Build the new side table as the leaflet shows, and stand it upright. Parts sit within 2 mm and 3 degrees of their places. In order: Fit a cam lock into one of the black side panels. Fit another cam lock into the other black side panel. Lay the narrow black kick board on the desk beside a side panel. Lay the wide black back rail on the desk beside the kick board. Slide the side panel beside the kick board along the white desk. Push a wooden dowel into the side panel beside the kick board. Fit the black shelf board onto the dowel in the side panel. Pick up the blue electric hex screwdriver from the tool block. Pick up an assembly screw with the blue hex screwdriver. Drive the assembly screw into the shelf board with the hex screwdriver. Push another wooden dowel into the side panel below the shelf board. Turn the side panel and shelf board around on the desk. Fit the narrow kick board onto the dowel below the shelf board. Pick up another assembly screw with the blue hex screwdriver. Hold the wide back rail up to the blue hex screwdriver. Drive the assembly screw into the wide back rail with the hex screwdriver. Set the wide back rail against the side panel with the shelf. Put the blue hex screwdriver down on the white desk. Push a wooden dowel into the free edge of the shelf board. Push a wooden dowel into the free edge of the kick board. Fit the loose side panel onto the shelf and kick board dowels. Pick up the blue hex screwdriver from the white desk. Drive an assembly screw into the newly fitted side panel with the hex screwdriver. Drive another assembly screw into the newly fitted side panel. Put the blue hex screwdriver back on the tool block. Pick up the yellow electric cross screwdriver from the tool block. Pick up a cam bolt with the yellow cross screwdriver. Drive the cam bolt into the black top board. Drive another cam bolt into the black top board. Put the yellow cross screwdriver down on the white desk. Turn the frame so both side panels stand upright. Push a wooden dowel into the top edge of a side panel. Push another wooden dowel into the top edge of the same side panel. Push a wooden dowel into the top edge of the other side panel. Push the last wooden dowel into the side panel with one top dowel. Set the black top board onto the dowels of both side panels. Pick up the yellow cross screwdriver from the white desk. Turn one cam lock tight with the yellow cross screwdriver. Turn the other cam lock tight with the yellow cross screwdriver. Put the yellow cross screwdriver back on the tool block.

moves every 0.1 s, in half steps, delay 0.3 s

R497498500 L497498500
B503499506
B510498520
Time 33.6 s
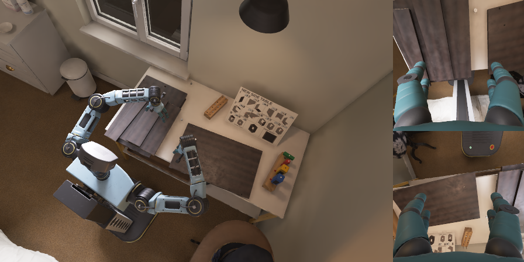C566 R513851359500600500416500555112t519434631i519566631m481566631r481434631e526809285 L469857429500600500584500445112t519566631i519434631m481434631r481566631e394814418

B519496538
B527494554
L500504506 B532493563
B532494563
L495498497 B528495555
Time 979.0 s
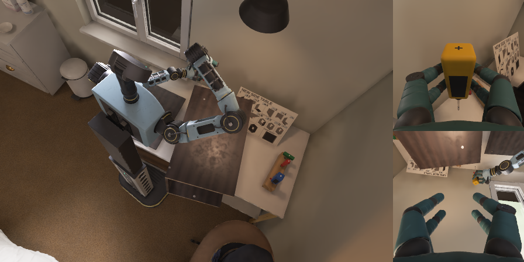C566 R534750438532586540410513542050t519467631i519533631m481534631r481467631e559732357 L541854509591527533534500406034t519526630i519475631m481475630r481526630e425830456

hold
hold
hold
hold
hold
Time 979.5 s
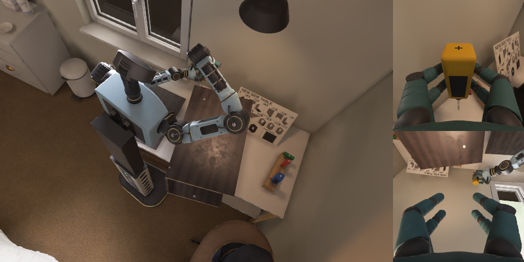C566 R536750438531586540410513542050t519467631i519533631m481534631r481467631e559731358 L543854509590527533534500406034t519526630i519475631m481475630r481526630e425830456

hold
hold
L497480513500502500500
L497466531
L480452551500504500500
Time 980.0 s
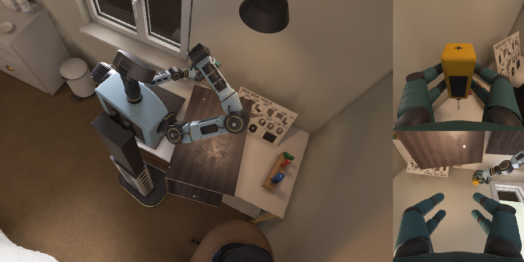C566 R536751438531586540410513542050t519467631i519533631m481534631r481467631e559731358 L543854509590528533534500406034t519526630i519475631m481475630r481526630e425830456

L452450561500506500500
L417460559502508499500
L389474551
L373490539502506499500
L367504528500506500500
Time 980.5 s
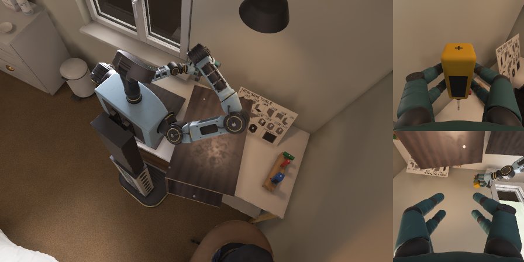C566 R536751438531586540410513542050t519467631i519533631m481534631r481467631e559731358 L541849515591528531532500405034t519526630i519475631m481475630r481526630e422828463

L368514517e371446548
L367524510500504500500e378448529
L368530501500504500500
L368534496
L371536486502504499500
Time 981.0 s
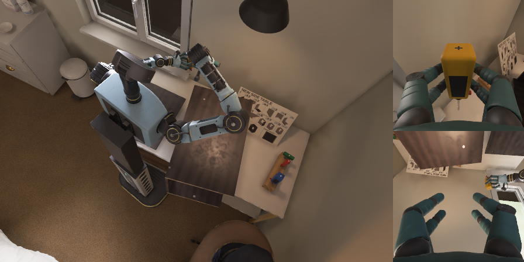C566 R535750438531586540410513542050t519467631i519533631m481534631r481467631e559731358 L517847524592527527528501404034t519526630i519475631m481475630r481526630e398822474

L373542479
L378548472502504499500
L385550469
L399550470
L416550471
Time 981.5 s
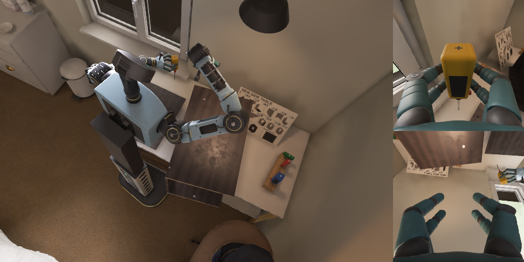C566 R535750438531586540410513542050t519467631i519533631m481534631r481467631e559731358 L490854523593528525525500403034t519526630i519475631m481475630r481526630e379820466

L444550477500500500500
L469552484
L487552490
L493550495
L497534497
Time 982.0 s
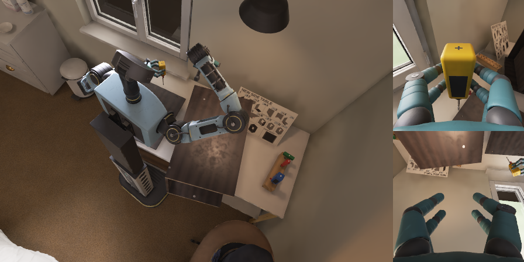C566 R535750438531586540410513542050t519467631i519533631m481534631r481467631e559731358 L471864517593527523524501403034t519526630i519475631m481475630r481526630e372823450

hold
hold
hold
hold
hold
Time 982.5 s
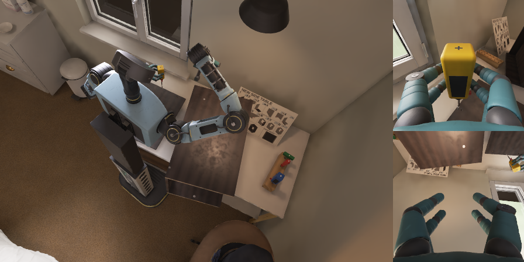C566 R536751438531586540410513542050t519467631i519533631m481534631r481467631e559731358 L469873517593527523524500403034t519526630i519475631m481475630r481526630e376827447

hold
hold
L500500497
hold
hold
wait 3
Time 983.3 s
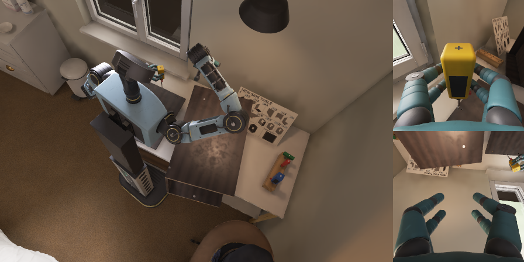C566 R536750438531586540410513542050t519467631i519533631m481534631r481467631e559731358 L469873517593527523524500403034t519526630i519475631m481475630r481526630e376827447

hold
hold
hold
hold
L500498494
L502498490i501554455m501553455r501447456
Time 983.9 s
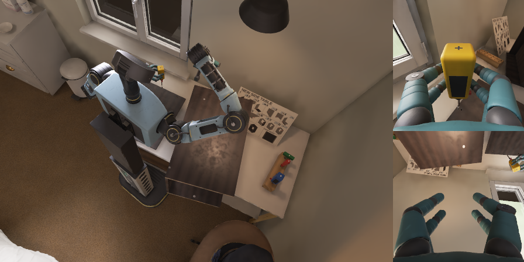C566 R536750438531586540410513542050t519467631i519533631m481534631r481467631e559731358 L469873517593527523524500403034t519526630i519475631m481475630r481526630e376827447

L504500486i501554455m501553455r501447456
L506502485i501554455m501553455r501447456
L506504485i501554455m501553455r501447456
L504504489i501554455m501553455r501447456
L502504493i501554455m501553455r501447456
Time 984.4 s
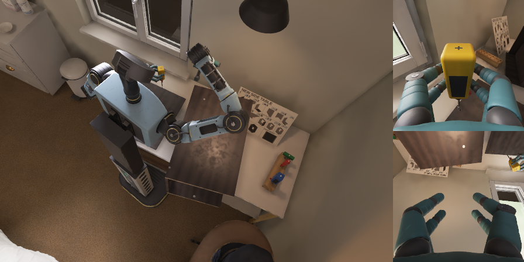C566 R536750438531586540410513542050t519467631i519533631m481534631r481467631e559731358 L470874515593527523524500403034t519526630i519475631m481475630r481526630e376827447

L499504496i501554455m501553455r501447456
L500504497i501554455m501553455r501447456
Li501554455m501553455r501447456
L499502498i501554455m501553455r501447456
L497502497i501554455m501553455r501447456
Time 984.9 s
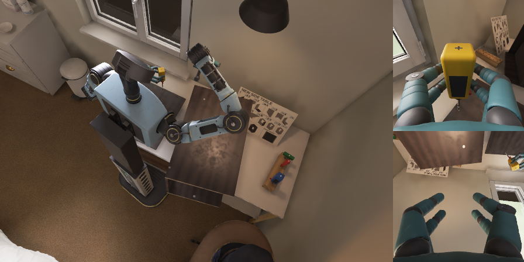C566 R536750438531586540410513542050t519467631i519533631m481534631r481467631e559731358 L471875514593527523524500403034t519526630i519475631m481475630r481526630e377828445

L497502497i501554455m501553455r501447456
L500502497i501554455m501553455r501447456
L500502497i501554455m501553455r501447456
L500502497i501554455m501553455r501447456
L499502498i501554455m501553455r501447456
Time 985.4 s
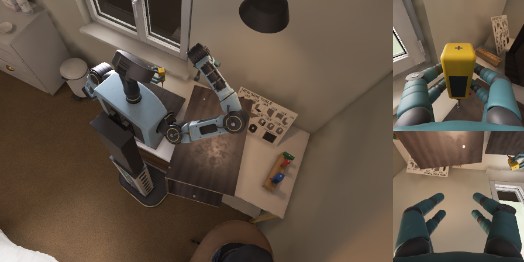C566 R536750438531586540410513542050t519467631i519533631m481534631r481467631e559731358 L470876514593527523524500403034t519526630i519475631m481475630r481526630e378828445

L499502498i501554455m501553455r501447456
L499502498i501554455m501553455r501447456
L497502497i501554455m501553455r501447456
L497504497i501554455m501553455r501447456
Li501554455m501553455r501447456
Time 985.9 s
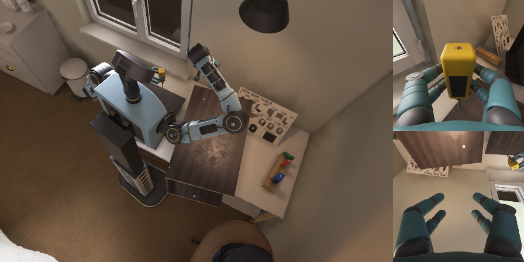C566 R536750438531586540410513542050t519467631i519533631m481534631r481467631e559731358 L471877514593527523524500403034t519526630i519475631m481475630r481526630e378829445

L499500498i501553455m501553455r501447456
Li501553455m501553455r501447456
Li501553455m501553455r501447455
Li501553455m501553455r501447455
Li501553455m501553455r501447455
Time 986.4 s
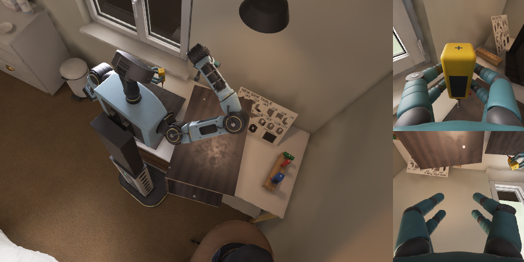C566 R536750438531586540410513542050t519467631i519533631m481534631r481467631e559731358 L471877514593527524524501403034t519526630i519475630m481475630r481526630e379829445

Li501553455m501553455r501447455
Li501553455m501553455r501447455
L499504498i501553455m501553455r501447455
L499508498i501553455m501553455r501447455
L499512498i501553455m501553455r501447455
L499514498i501553455m501553455r501447455
L499516498i501553455m501553455r501447455
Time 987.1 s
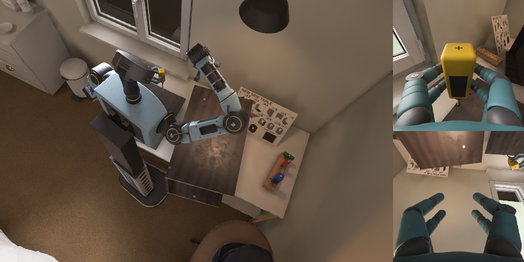C566 R536750438531586540410513542050t519467631i519533631m481534631r481467631e559731358 L471877514593527524525500403034t519526630i519475630m481475630r481526630e379829445

Li501553455m501553455r501447455
Lt500460477i500553458m500553459r500446459
L500516500
hold
L500516500
